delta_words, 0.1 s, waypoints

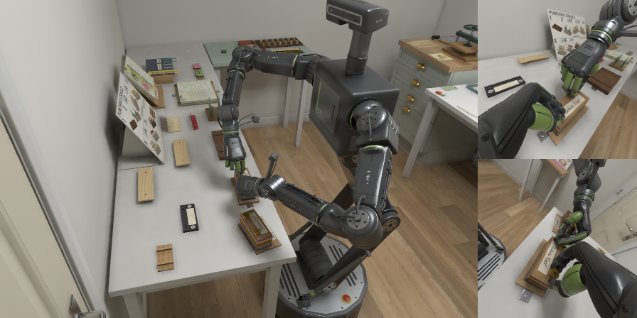R 4 848 1072, 0 100 0, 22 0 -98, 16, tips 15 28 124, 24 60 125, 6 59 125, -10 40 65, -21 39 59. L 46 848 988, 15 71 68, 98 0 -22, 0, tips 17 -40 124, 23 -50 125, 5 -42 119, -10 -41 60, -21 -40 55. Base. Camera 927, 0 60 80, 100 -1 0

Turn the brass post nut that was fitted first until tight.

R left 1 away 1 cw 2 close 16t502519494i498490496m500492496r500500498l501500498 L right 4 down 12 tipright 1t500497499i500502499m501493505r500501500l500501500 B500500500
